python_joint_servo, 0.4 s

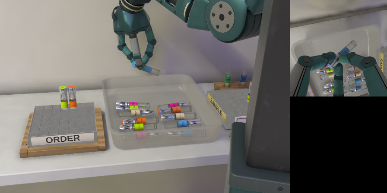R joints -52 21 87 2 -72 154, 394 356 114, 17 -17 -97, -30 -95 11, 12, tips 0 -16 153, 8 5 150, -15 9 153. Torso joints 812. Base. Camera -459 135 427, 88 21 -43, 24 -97 1
arm.servo_j([-0.913, 0.360, 1.520, 0.041, -1.260, 2.696])
arm.gripper.move(0.012)
arm.move_thumb(0.000, -0.016, 0.153)
arm.move_index(0.008, 0.005, 0.150)
arm.move_middle(-0.015, 0.009, 0.153)
torso.move(0.812)
base.move(0.000, 0.000, 0.000)

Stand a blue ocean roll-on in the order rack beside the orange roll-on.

arm.servo_j([-0.882, 0.384, 1.507, 0.329, -1.212, 2.739])
arm.gripper.move(0.000)
arm.move_thumb(0.000, -0.011, 0.151)
arm.move_middle(-0.008, 0.005, 0.150)
